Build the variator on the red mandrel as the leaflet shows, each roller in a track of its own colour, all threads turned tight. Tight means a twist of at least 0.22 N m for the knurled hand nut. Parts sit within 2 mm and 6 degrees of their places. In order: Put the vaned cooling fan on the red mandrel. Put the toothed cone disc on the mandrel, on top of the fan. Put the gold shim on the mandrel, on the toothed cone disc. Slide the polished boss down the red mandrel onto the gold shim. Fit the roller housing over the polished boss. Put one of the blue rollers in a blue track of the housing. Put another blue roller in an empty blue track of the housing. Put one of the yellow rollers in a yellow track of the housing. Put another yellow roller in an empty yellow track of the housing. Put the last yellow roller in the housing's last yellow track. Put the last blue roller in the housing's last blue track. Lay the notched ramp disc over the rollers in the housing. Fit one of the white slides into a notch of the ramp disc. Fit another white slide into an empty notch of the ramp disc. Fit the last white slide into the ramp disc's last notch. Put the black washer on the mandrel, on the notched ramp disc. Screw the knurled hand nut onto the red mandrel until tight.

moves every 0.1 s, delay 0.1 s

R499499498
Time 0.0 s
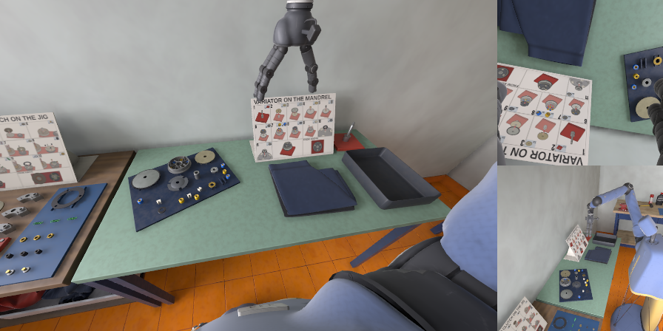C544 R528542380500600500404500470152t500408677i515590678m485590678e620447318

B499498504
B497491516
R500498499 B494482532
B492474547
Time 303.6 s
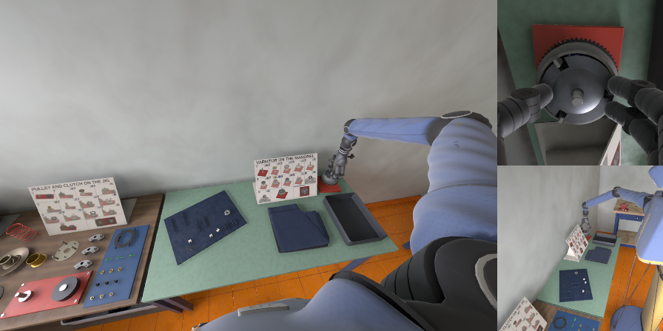C544 R640703447497600499504499400058t500459676i515539678m485539678e647561351

R499498499500498500500
hold
hold
R499498498500502500500
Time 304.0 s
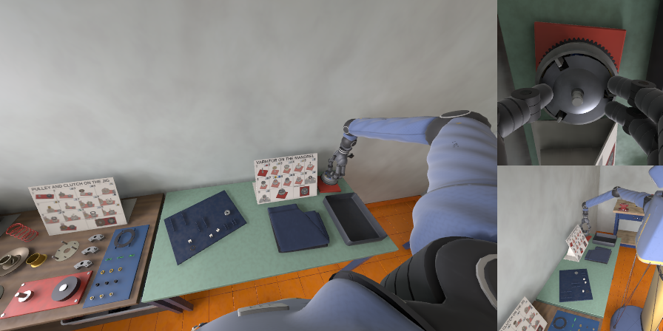C544 R640703447497600498508499400058t500459676i515539678m485539678e647561351

R499498498500504500500
R499498498500508500500
R499498498500511500500
R499498498500513500500
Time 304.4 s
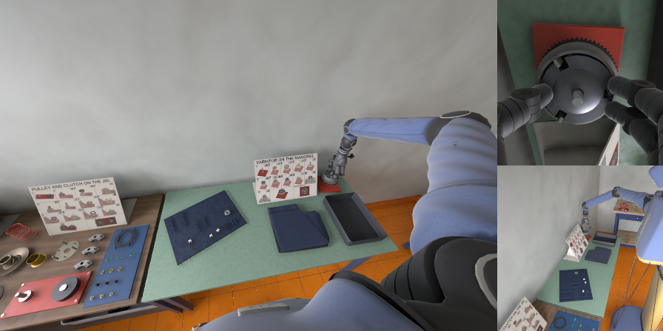C544 R640702447497600498502499400058t500459676i515539678m485539678e647562351

R499498498500514500500
R499498498500514500500
R499498498500514499500
R499498498500513500500e495504504
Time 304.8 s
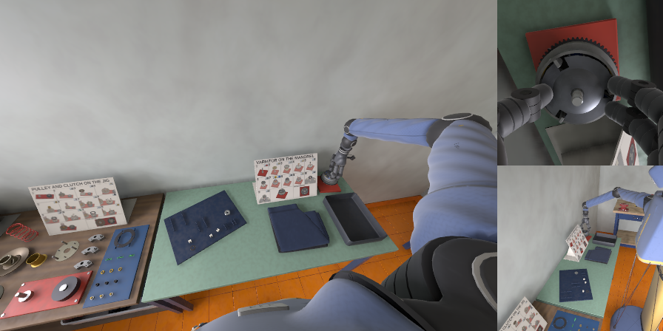C544 R640702447497600499482498402058t500459676i515539678m485539678e648563350

R499498498500511500500
R499498498500508500500
R499498498500504500500
R500498498500500500500
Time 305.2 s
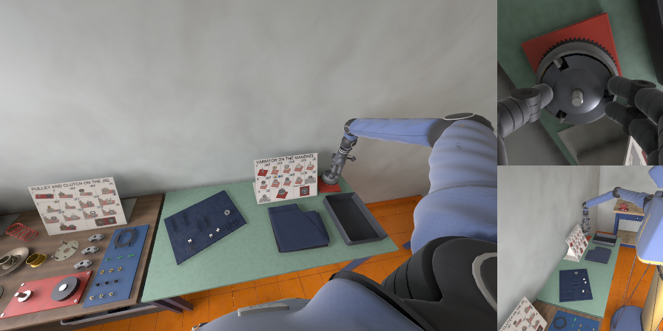C544 R640702447497600499467498406058t500459676i515539678m485539678e648563350

R500498498500497500500
R499498498500495500500
R499498498500494500500
R499498498500495500500
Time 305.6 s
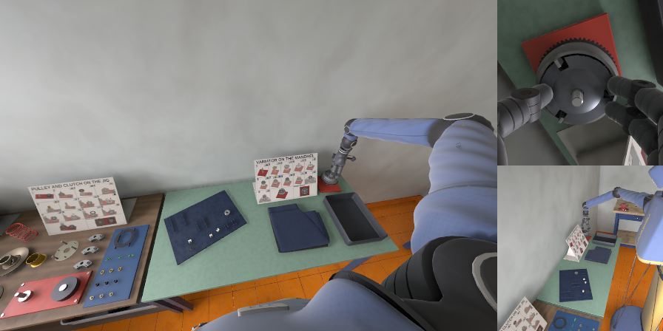C544 R640702447497600499470498405058t500459676i515539678m485539678e648562350

hold
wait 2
Rt500505499i500497499m500497499
Rt500499500i500503500m500503500
Rt500494500i500507500m500507500
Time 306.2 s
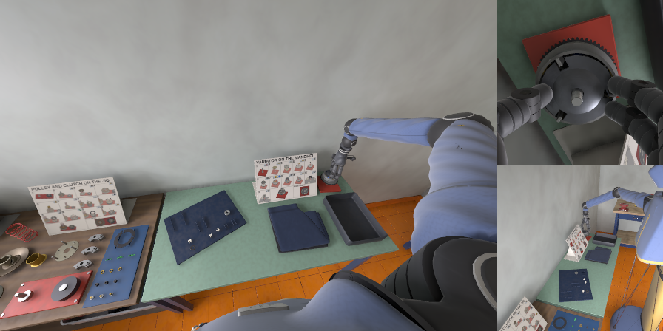C544 R640702446497600499474498404058t500459676i515539678m485539678e648562350

Rt500493500i500508500m500508500
R500498499t500493500
Rt500495500i500503500
Rm500501500
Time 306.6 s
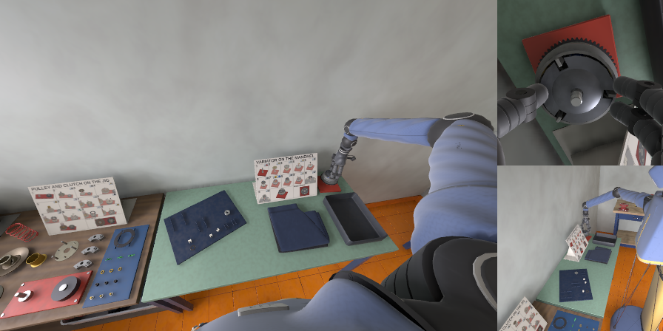C544 R640702447497600499474498404071t500453676i515546678m485546678e648562350

R499497498
R499491498t500501500
R499483499
R499478499t500502500
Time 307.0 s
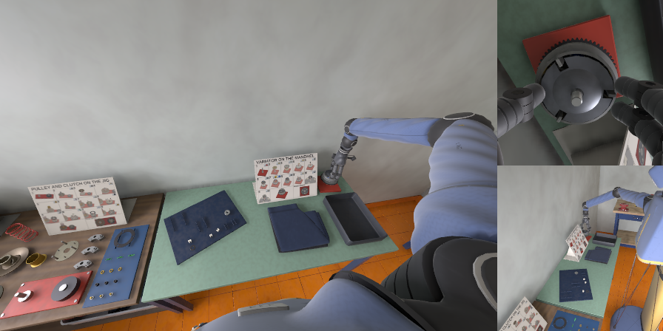C544 R640701446497600499474498404074t500450676i515546678m485547678e648562349

R499477499
R499485498
hold
hold
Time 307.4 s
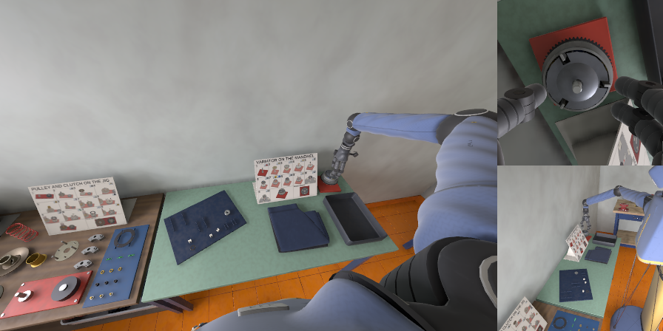C544 R640694447497600499474499404072t500452676i515546678m485547678e650559348

hold
hold
R499497498t500494502i500507502m500506502
Rt500479504i500519503m500520504
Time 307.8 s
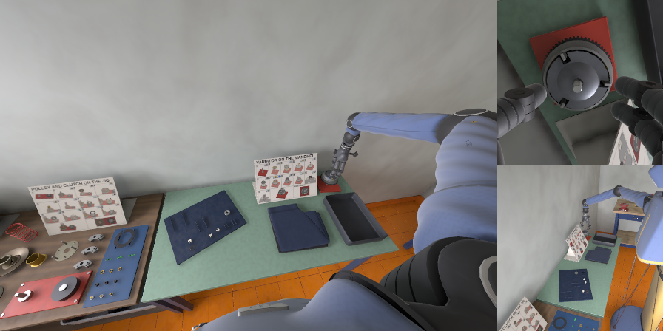C544 R640694447497600499474498404072t500452676i515546678m485547678e650559348

Rt500468503i500535502m500529503
Rt500466499i500535499m500537498
Ri500522498m500526497
Rt500487497i500513497m500516497
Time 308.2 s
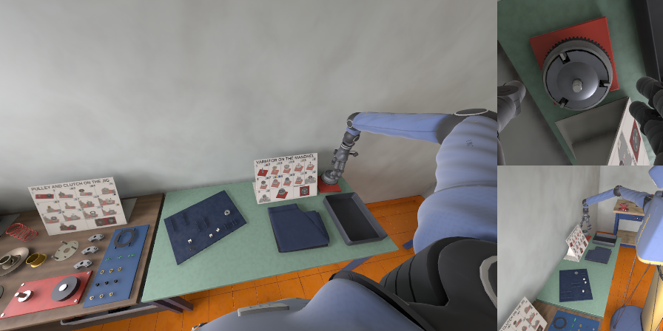C544 R640694447497600499474498404132t500422680i515578681m485575681e650559348

Rt500492497
Rt500495499
R499497497t500503500i500497500m500496500
R498493491500501500500t500513500i500489500m500488500
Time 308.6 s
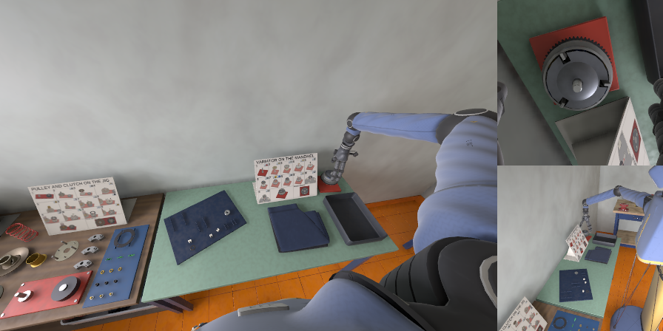C544 R640694447497600499474498404152t500408676i515590678m485591678e650559348

R497489481500502500500t500512500i500489500
R495491465500503499500t500510499i500490499m500490499
R492496452500504499500t500507499i500490499m500490499
R489498445499505500500t500507500i500489500m500489500e526497469
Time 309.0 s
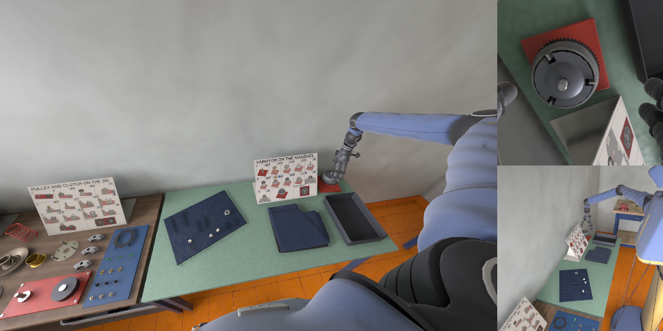C544 R639691439498600499471499404136t500420677i515578679m485578678e657557341

R486498444499505500500t500506500i500488500m500488500e524497469
R477499448499506500500t500507500i500488500m500488500e519499474
R468500452499506500500t500507500i500488500m500488500e513501482
R458500459498506500500t500507500i500488500m500488500
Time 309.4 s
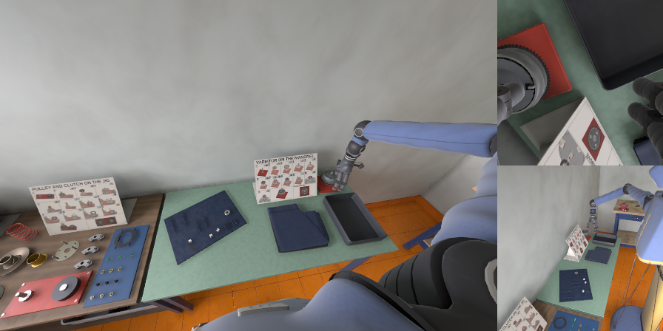C544 R633691417499600499464499407113t500429677i515564678m485564678e668555327

R452500465498505500500t500508500i500488500m500488500
R447500472498505500500t500509500i500488499m500488499
R446500476499505500500t500509500i500488493m500488493
R443500480499505500500t500509500i500488488m500488488e488502518
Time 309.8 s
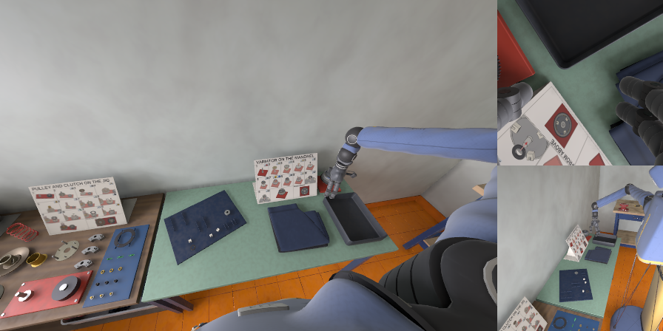C544 R615692403500600498457498410090t500438677i515550678m485550678e670556325

R443500481499505500500t500509500i500487484m500487484e484502523
R442500483499505500500t500510499i500489488m500489488e481504526
R443500483499505500500t500511492i500490493m500490493e479505527
R443500483499505500500t500512487i500491498m500490498e477506528
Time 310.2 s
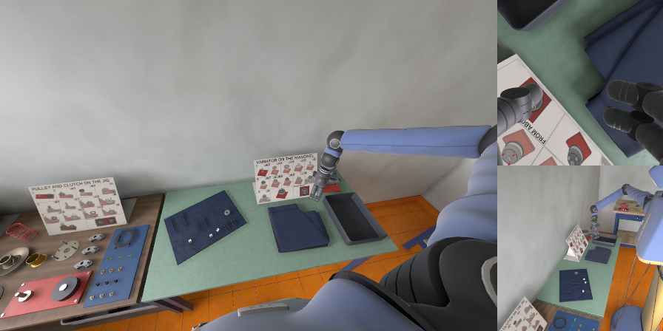C544 R592692395500600498450498414062t500449677i515533662m485534662e664557333

R443499483499505500500t500512483i500494499m500494499e476506528
R442500483499505500500t500512488i500495500m500495500e473505530
R443500483499505500500t500509494i500495500m500495500
R443499483499505500500t500507498
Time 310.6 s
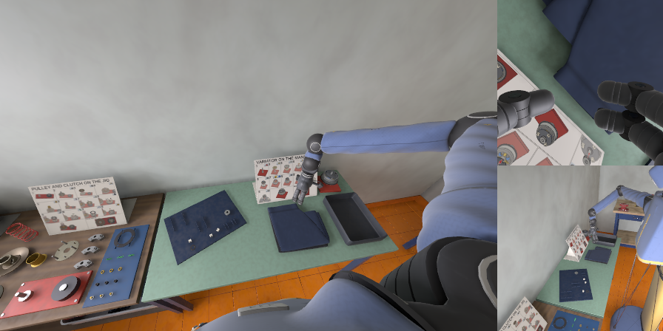C544 R568693388501600497443498418038t500465660i515525660m485525660e653559346

R444499483499505500500t500505500
R444500483500505500500t500505500e462509530
R443501483500505499500t500502500e459509531
R443502483500505499500t500504499i500498499m500498499e457509530
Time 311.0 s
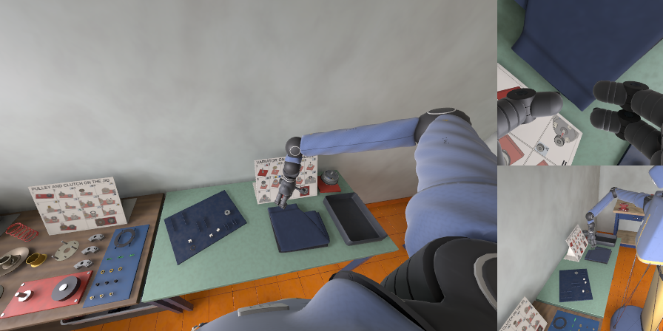C544 R545693381501600496437497422027t500472658i515521660m485521660e638562359

R442504482499505500500t500501500i500499500m500499500e455511528
R444506482499505500500t500503499i500497499m500498499e455513525
R445508482500505500500t500503501i500501501m500501501e452515523
R445510481500505499500t500502500i500499500m500499500e449517522
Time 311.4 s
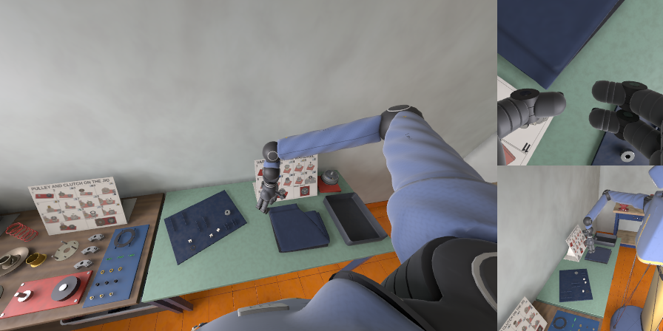C544 R522695374502600495432498427023t500475658i515520660m485520660e618566371

R445512481500505499500i500501501m500501501e448517520
R447514481500505500500i500501500m500501500
R447516482500505500500
R448518482500504500500
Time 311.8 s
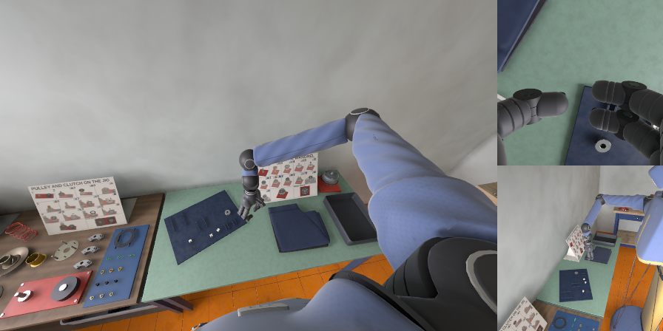C544 R500701366503600494426498432021t500477658i515520660m485520660e596573380

R447519481500505499500e446522508
R449519481500505499500e447521505
R448520480500505500500e447522502
R449520481500505500500e450523499
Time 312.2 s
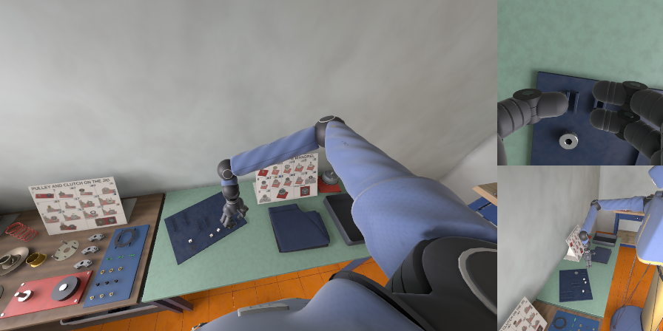C544 R478709359504600493422499438022t500477658i515521660m485521660e572583383

R449520482500505500500e449523496
R451519482500505500500e451522494
R455517483501504500500
R465513487501503500500
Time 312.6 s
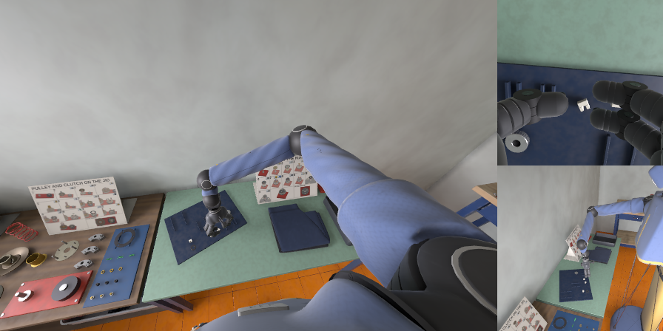C544 R458718351505600492417499444022t500477658i515521660m485521660e550592382

R475508491
R487504494500501500500
hold
hold
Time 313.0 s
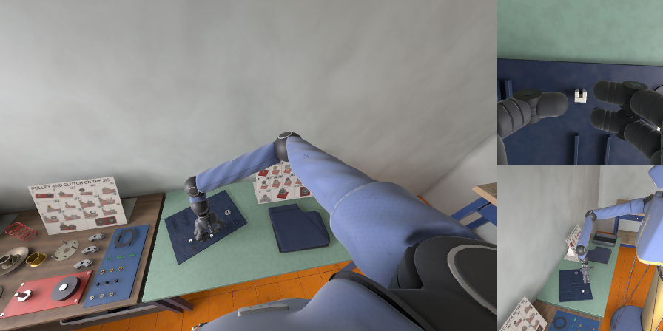C544 R447722347505600492416500446022t500477658i515521660m485521660e539597380

hold
hold
hold
R499507500501498500500
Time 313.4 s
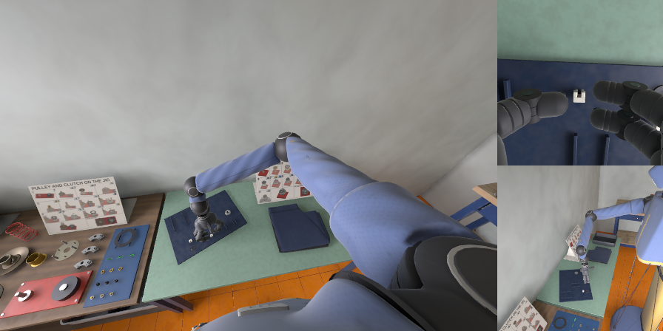C544 R447722347505600492416500446022t500477658i515521660m485521660e539597380

R500515500501496500500
R500518499500497500500
R500515498
R500509498
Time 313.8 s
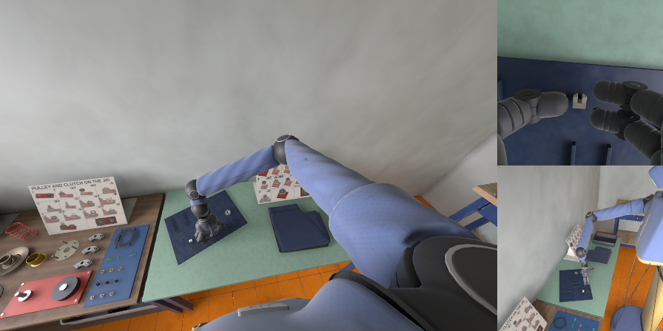C544 R447728348505600493418500443022t500477658i515521660m485521660e538600379

hold
hold
hold
Rt500505501i500495500m500495500
hold
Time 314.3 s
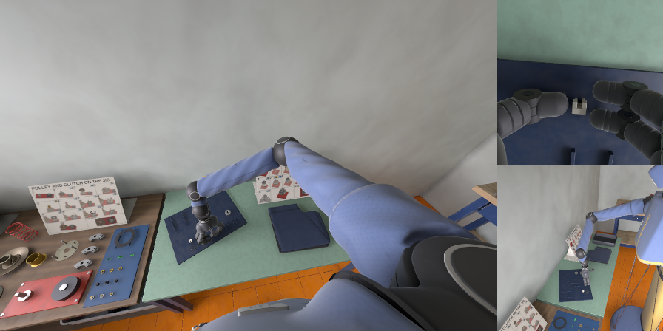C544 R447730347505600493418500443022t500477658i515521660m485521660e538601378

Ri500495500m500495500
Rt500504500i500495500m500495500
Rt500503500i500495500m500495500
Rt500504500i500495500m500495500
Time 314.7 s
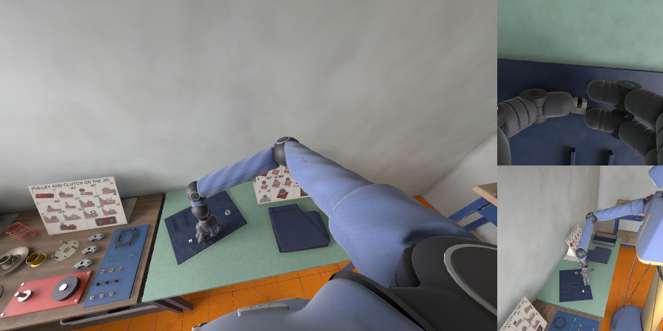C544 R447730348505600493418500443010t500483659i515515660m485515660e538601378

Rt500501500i500495500m500498500
Rt500499500i500495500m500500499
Rt500501499i500500499m500499499
Rt500503498i500500499m500497499
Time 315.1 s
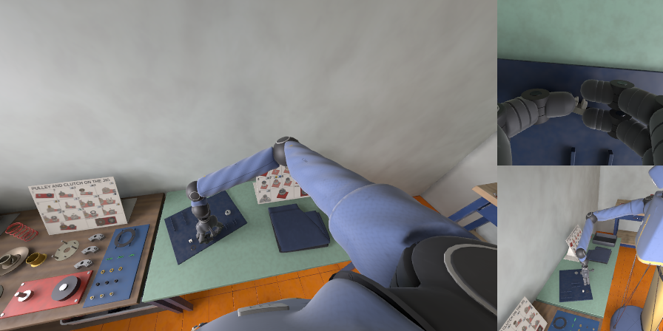C544 R447730348505600493418500443006t500483659i515509660m485513660e538601378

R499497499
R499493499i500499500
R499488499
R500486499m500496498e501490504
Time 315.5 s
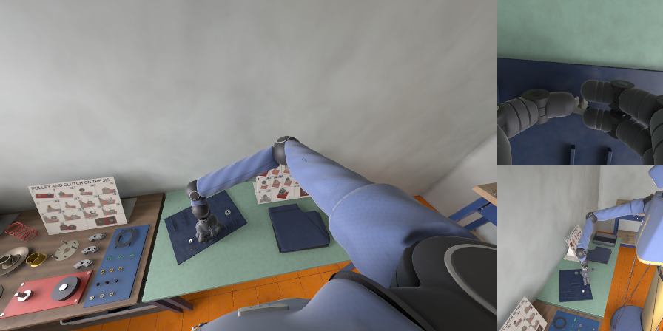C544 R447728347505600493418500443005t500484659i515510659m485514661e538601378

R500489499
hold
hold
hold
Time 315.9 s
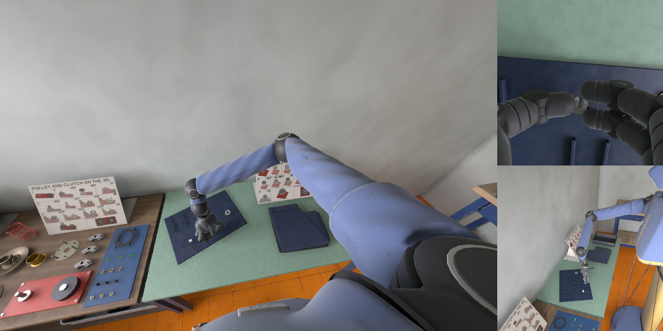C544 R447725348505600493418500443005t500484659i515509659m485514661e538598380

hold
hold
hold
R500499499
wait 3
Ri500499501
Ri500503502
hold
Ri500503502
Ri500503502
Ri500503502
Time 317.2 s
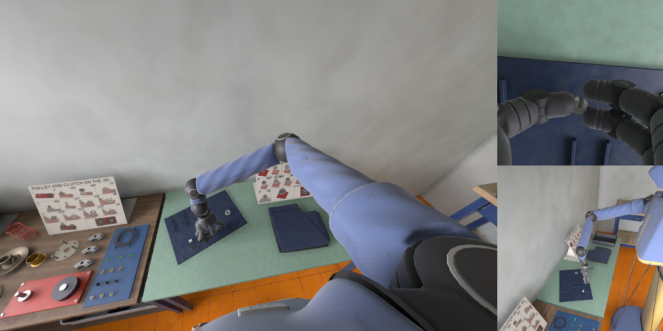C544 R447725348505600493418500443006t500484659i515512662m485514661e538598380

Ri500503502
Ri500503502
Ri500503502
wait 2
R504490500500501500500
R511481503500504500500e510479508
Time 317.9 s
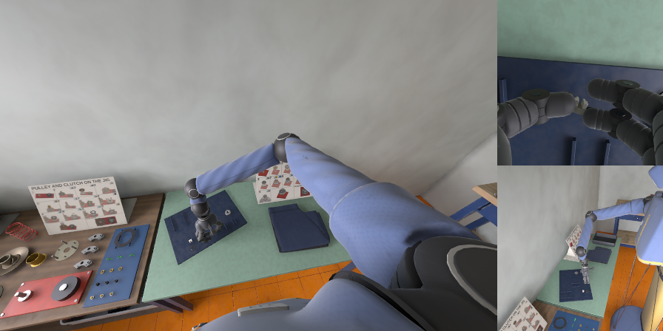C544 R447725348505600493418500443008t500484659i515516665m485514661e538598380

R526478509501509500500e522468512
R539481512501514499500e538475510
R548483514500517499500e551487505
R551482516500517499500e556489502
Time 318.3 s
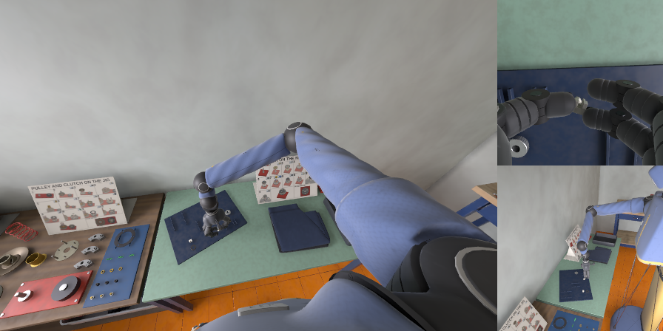C544 R460717352505600493410501456009t500484659i515516665m485514661e548588383

R552481517501518498500e557485501
R551482517501518498500e556486498
R550482516501518498500e555487495
R551481517501518498500e556485493
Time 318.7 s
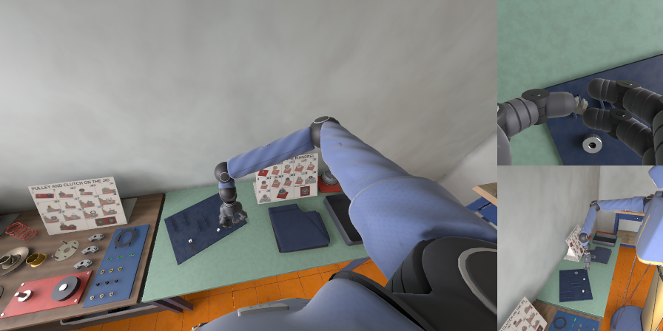C544 R481710359504600493402503481009t500484659i515516665m485514661e571582384

R551482516501517498500e555484491
R551483516500517498500e555486488
R552485515500518498500e554487485
R552487515501518498500e555488482
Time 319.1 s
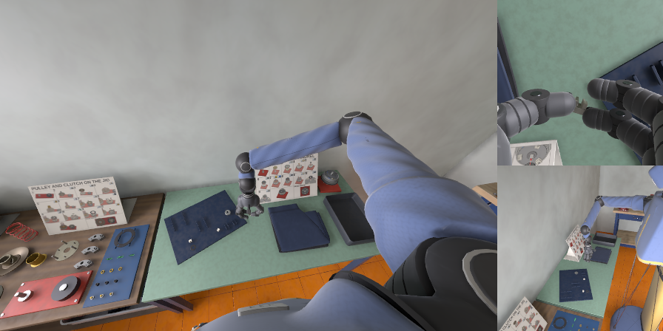C544 R502702367504600493400505507009t500484659i515516665m485514661e594576380

R554488515501518498500e554489479
R553490514501518499500e552489477
R554491513501518499500e550489475
R554493513501518498500e547491474
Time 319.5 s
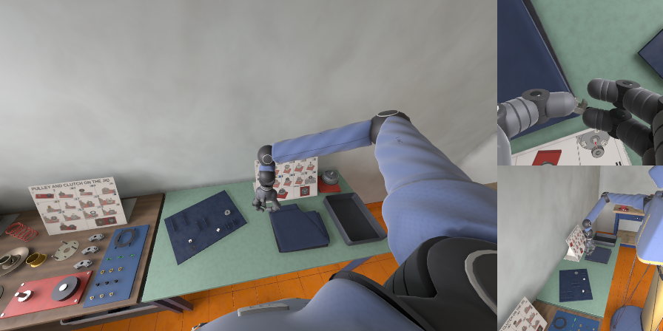C544 R524698373504600493406506533009t500484659i515516665m485514661e616571372

R555494513501518498500e546491472
R555496512501518498500e545492470
R555497511501517498500e541493470
R555497511501517498500e539494469
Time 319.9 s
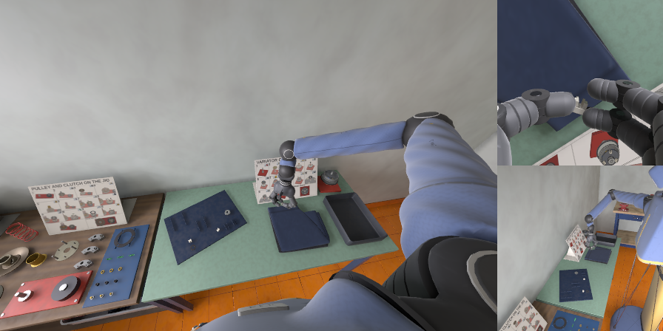C544 R547697379504600493418507556009t500484659i515516665m485514661e636567360

R556497512501518498500e538493468
R555497511501518498500e534493469
R555497511502517498500e532492469
R555497511502517498500
